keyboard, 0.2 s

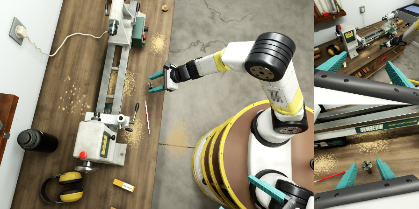R -22 1089 389, -70 71 -1, -1 0 100, 55. L 213 671 -67, -61 58 54, 75 20 63, 110. Camera 1176, 0 97 26, 100 0 0

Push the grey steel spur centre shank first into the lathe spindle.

R> a5 f10
